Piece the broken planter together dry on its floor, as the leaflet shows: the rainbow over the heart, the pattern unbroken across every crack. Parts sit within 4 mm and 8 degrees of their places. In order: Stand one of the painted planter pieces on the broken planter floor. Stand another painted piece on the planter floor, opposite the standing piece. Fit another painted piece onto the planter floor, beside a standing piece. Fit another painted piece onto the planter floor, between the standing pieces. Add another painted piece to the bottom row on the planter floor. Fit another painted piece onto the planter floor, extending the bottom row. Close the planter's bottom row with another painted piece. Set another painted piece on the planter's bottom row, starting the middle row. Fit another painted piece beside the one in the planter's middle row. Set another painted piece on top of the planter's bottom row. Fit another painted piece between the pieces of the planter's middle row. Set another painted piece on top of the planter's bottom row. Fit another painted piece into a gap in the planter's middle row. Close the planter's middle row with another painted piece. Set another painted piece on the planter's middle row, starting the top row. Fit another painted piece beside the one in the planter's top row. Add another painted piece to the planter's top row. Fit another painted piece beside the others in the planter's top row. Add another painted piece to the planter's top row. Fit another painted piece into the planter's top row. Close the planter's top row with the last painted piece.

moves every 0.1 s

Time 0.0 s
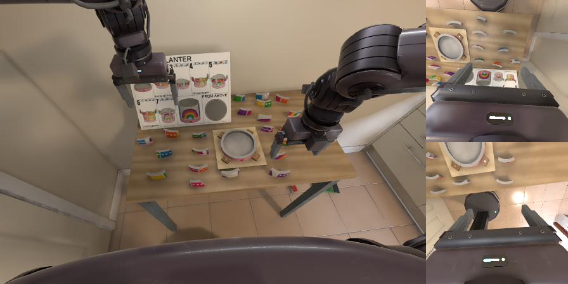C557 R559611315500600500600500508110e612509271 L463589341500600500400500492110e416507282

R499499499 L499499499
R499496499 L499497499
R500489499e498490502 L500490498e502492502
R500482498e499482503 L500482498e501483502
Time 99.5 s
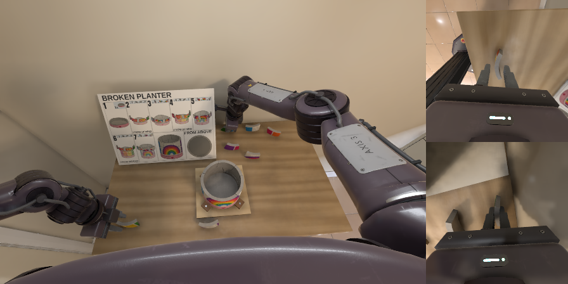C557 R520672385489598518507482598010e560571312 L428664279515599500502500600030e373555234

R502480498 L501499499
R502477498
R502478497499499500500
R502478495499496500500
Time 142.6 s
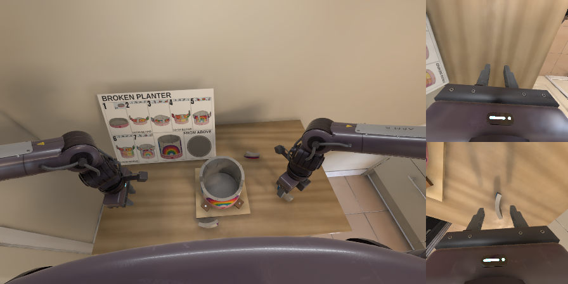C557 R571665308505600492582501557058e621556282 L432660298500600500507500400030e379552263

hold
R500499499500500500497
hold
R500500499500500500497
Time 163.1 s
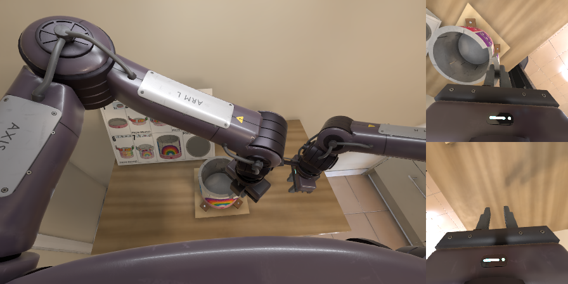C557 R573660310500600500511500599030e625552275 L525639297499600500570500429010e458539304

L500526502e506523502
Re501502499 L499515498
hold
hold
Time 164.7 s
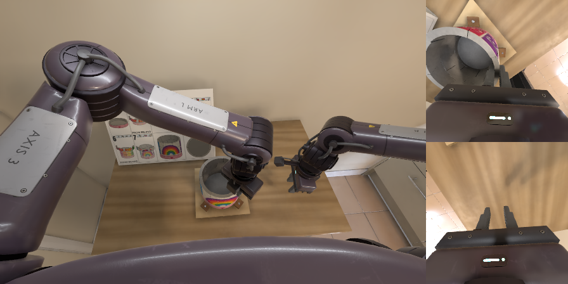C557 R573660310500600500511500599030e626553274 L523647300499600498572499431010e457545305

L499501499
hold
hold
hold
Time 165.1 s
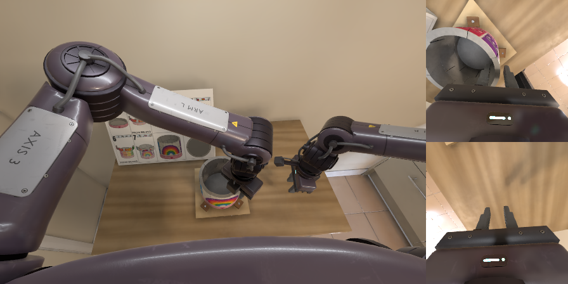C557 R573660310500600500511500599030e626553274 L523648300499600498572499430030e457545305

hold
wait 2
L499493499
L499485499
L495479499
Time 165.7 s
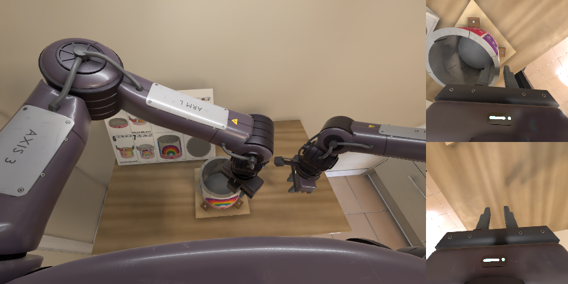C557 R573660310500600500511500599030e626553274 L523645300499600498572499431030e456544305

L488477498
L470484499
L452492499501500500500
L437497499
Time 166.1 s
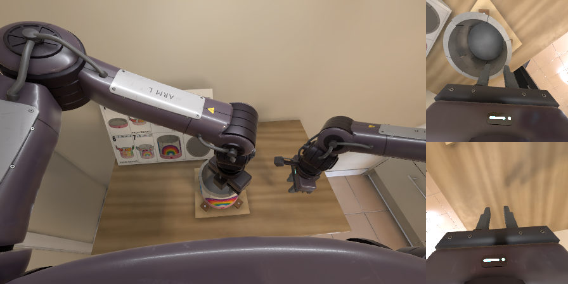C557 R573660310500600500511500599030e625553274 L510638300499600499572500431030e443539305

L429499499
L427500499
L428500498500500500500e434493473
L428503498e437495466
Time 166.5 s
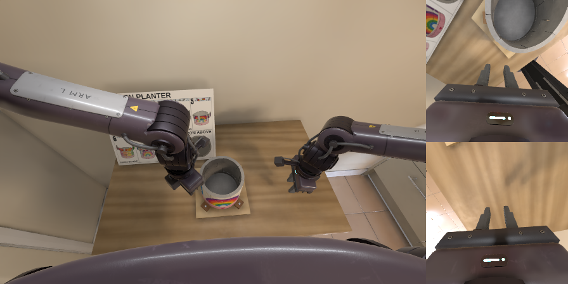C557 R574660310500600500511500599030e626553274 L479638300500600499572500431030e414536296

L430509499e440502461
L438528499500500500500e451518465
L450546499e464536473
L468547499e478541483
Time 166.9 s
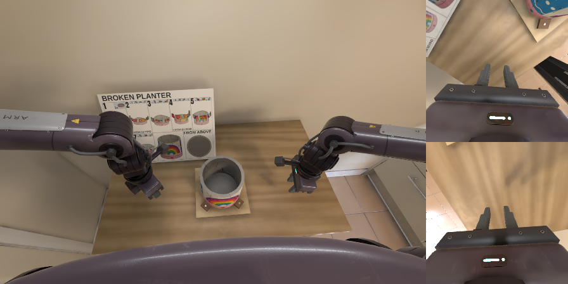C557 R574660310500600500511500599030e627553274 L453649300500600499572499431030e392544281

Re500501502 L486537499e492530494
L497520499
L500505499501500500500
hold
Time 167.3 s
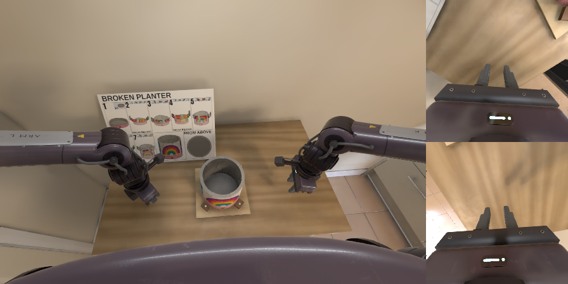C557 R574660310500600500511500599030e627553274 L449660300500600499572500430030e389552279

hold
hold
hold
hold
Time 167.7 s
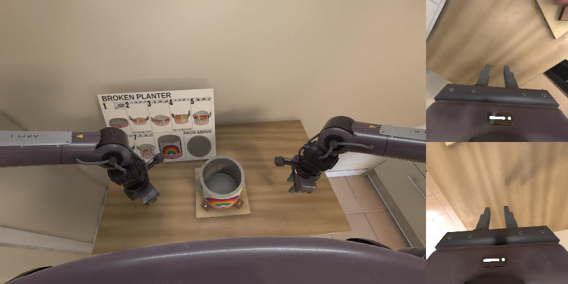C557 R574660310500600500511500599030e626553274 L449660300500600500572500431030e389552279

L501499499
L501499499
hold
hold
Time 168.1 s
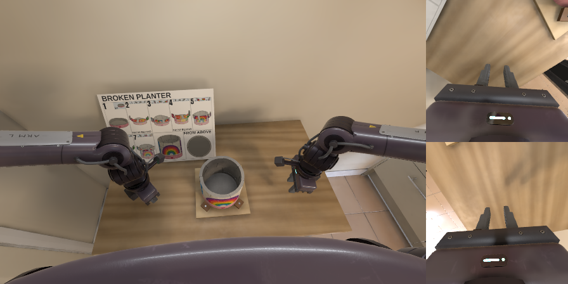C557 R574660310500600500511500599030e626553274 L449660300500600500572500431030e389552279

hold
hold
L500500499
hold
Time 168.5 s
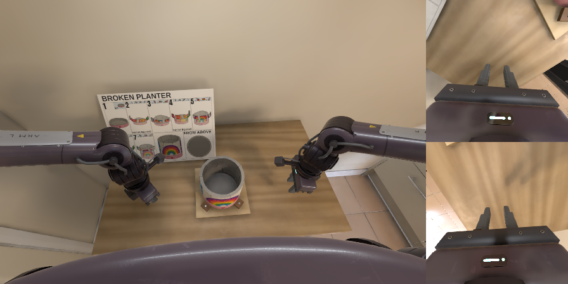C557 R574660310500600500511500599030e626553274 L449660300500600500572500431030e389552279

hold
hold
hold
hold
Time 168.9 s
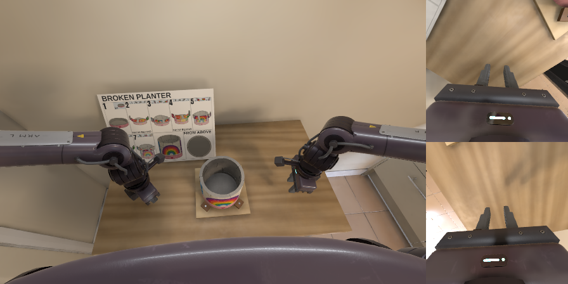C557 R574660310500600500511500599030e626553274 L449660300500600500572500431030e389552279

done
